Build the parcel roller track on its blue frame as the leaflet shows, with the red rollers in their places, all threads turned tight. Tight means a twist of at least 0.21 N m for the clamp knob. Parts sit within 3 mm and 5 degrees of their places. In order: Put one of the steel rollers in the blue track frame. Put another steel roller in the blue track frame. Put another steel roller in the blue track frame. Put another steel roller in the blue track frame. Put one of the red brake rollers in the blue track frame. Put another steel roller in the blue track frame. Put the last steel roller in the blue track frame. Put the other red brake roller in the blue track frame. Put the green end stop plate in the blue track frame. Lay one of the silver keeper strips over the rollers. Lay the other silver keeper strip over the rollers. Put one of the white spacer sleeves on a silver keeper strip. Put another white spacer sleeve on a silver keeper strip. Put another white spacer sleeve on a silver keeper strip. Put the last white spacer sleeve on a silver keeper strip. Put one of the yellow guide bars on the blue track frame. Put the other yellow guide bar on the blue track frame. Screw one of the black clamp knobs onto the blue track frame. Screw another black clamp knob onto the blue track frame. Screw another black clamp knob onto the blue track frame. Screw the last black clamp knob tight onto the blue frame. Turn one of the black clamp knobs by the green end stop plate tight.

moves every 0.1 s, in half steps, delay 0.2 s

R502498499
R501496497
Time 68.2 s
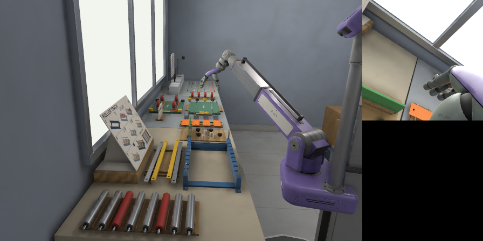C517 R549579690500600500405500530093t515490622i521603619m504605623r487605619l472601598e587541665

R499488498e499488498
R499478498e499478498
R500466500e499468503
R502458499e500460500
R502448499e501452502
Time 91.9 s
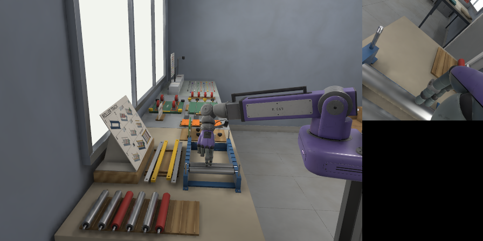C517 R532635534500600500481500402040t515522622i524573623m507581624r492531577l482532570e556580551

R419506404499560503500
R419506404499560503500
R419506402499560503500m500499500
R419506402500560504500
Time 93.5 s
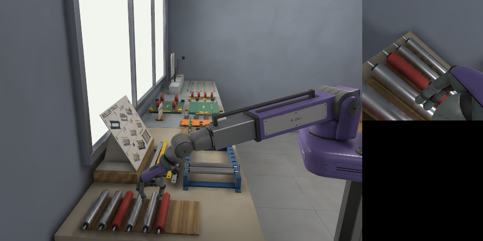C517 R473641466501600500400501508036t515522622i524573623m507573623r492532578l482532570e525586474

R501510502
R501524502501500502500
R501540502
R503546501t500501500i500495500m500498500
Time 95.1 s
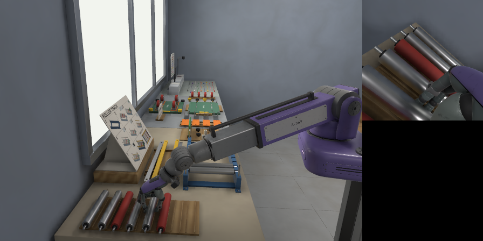C517 R473651466500600500400500508024t515527622i524566623m506566622r492530574l483531566e524594473

R545406558500472500500r500499496
R560432580500460500500r500499496l501500498
R572460595500452500500r500499496l500501498
R577478604500446500500
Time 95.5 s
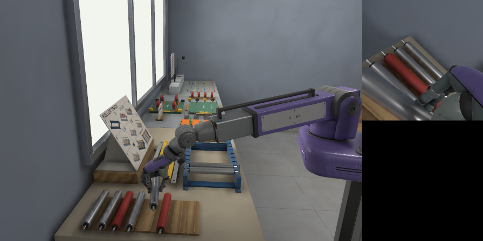C517 R477632472500600500400500496024t514526622i523565623m507565622r492529569l484530560e530578482

R577486604499446498500r500500496l500501499
R578486605499446498500
R577486604500446500500
R578488605500446500500
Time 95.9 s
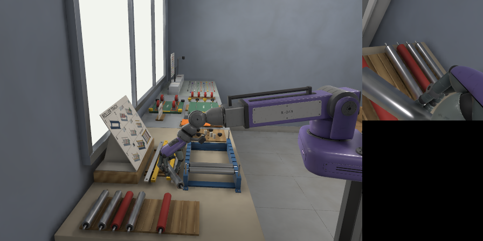C517 R492626492499600501408500462024t514526622i523564623m507565622r492528566l483531558e542573506

R578488605499446498500
R578486605499446498500
R578486605501446497500
R578486605501446497500
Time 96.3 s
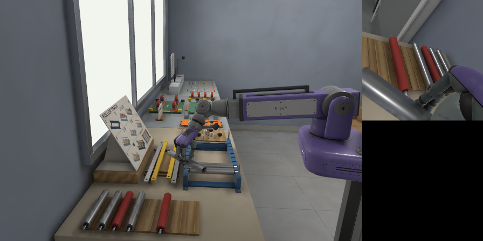C517 R508624512498600500428499431024t514526622i523564623m507565622r492528565l483531557e550571528

R578488605501446497500
R578494605501446497500
R577502604501446497500
R566530591500454496500
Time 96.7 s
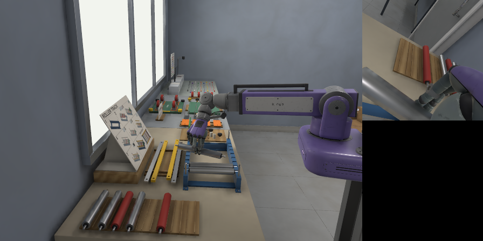C517 R523621533498600500458499409024t514526622i523564623m507565622r492528565l483531557e555569549

R547568564500468496500
R527584537501482497500
R513572517501490497500
R507544506
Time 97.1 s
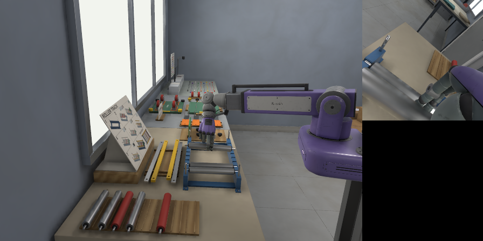C517 R536627550498600499488499401024t514526622i523564623m507565622r492528565l483531557e557574565

R503518501t505525491m499491497r499501498l501500500
hold
hold
R500514496501506497500
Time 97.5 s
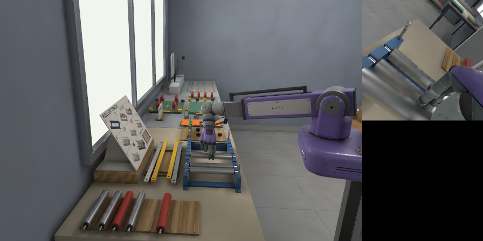C517 R538638552499600499493499400024t514526622i523564623m507565622r492529565l483531557e557583567

R500532494502508495500t503519494i499490498m500493498
R500536496500506496500t501507498i500497499m500498499r500500499l501500500
R499526498t500499500i500501500m500501500r500499500l500500501
R500512500r500499500l500500501
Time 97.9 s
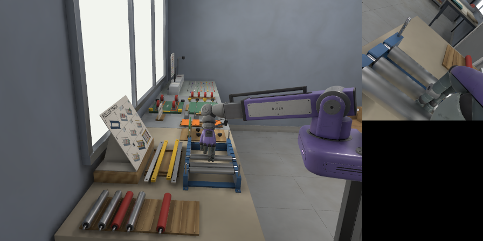C517 R538641552501600500490500401024t515526622i523564623m506565623r492529564l483531557e557585566

Ri500501500m500501500r500501500l500500501
Rt501500500i500501500m500502500r500501500l501500500
Rt500498500i500503500m500505500
Rt500495500i500507500m500509501r500500503l500500503
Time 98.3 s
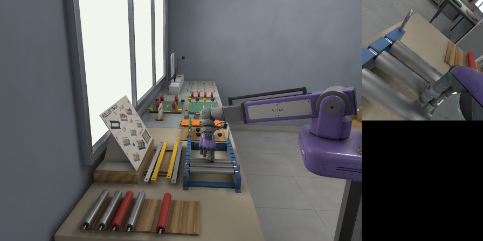C517 R537645552502600500489500401028t514523622i524566623m506565622r492528565l483531557e556589566

Rt500496499i500507500m500511501r499501505l500499506
Rt501499500m500512502r499501506l500501508
Rt501502500m500513502l500501505
R500494496t500503500m500513502r500501503l500501503
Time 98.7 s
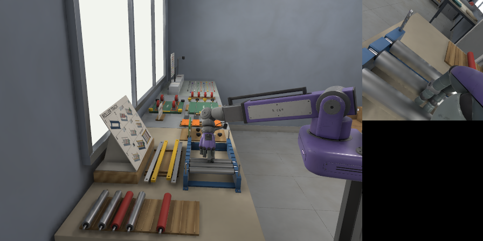C517 R537645552502600500488500401035t514519622i524572623m506567621r492529568l483530560e556588566

R500474496t500502500m500514502r500501503l500501502
R497448493502502499500m500514502r500501503l500501502
R490416485502506499500r500501503l500501502
R475400469501514502500m500501501r500500503l500501505
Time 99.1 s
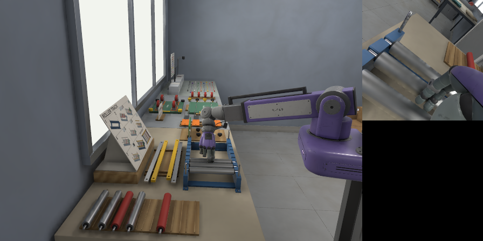C517 R537643552502600500488500401037t515521622i524573623m506574622r492531573l482531565e556587566

R454414445501528504500i500499500m500493500
R433444425501540504500m500491500
R420476410500546504500m500493499
R416496406498548505500l500500501
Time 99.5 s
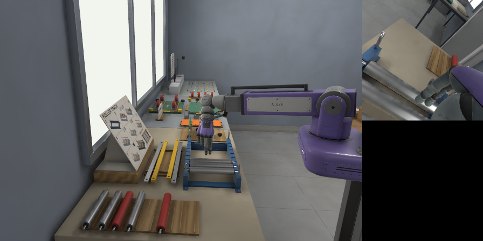C517 R532626546501600501478501402040t515522622i524573623m506580624r492531577l482532569e555573560

R413506404498552505500
R415508404498552507500
R415508404498550507500
R414506402498550507500
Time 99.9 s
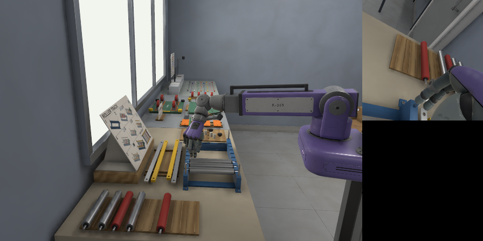C517 R515624527500600501448501415036t515522622i524573623m506573623r492531578l482532570e550571543

R413506404498550507500
R412508403497552510500
R415508404497550510500
R415508404496550508500
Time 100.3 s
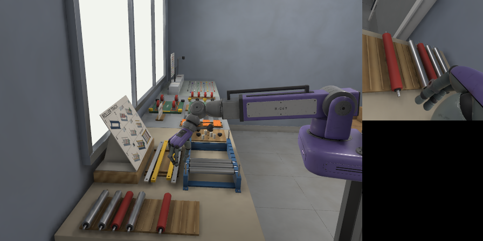C517 R497625508498600501422499438036t515522622i524573623m506573623r492531578l482532570e542573523

R415506404496550508500
R413506404496552508500
R415506404496550508500
R416516407496548508500
